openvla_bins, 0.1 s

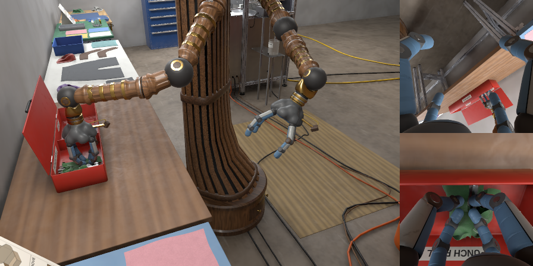R -472 111 1237, 4 86 51, -42 48 -77, 20, tips 0 -20 179, 20 0 179, 0 20 179, -21 -1 179. L 252 30 1131, -54 79 29, 29 50 -82, 160, tips 0 89 179, 90 0 179, 0 -90 179, -90 0 179. Base. Camera 1599, -3 -86 -51

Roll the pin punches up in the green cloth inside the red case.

128 128 128 128 128 128 27 128 128 128 128 128 128 128 128 128 128 128 128 128 128 128 128 128 128 208 128 128 128 128 128 128 128 128 128 128 128 128 128 128 128
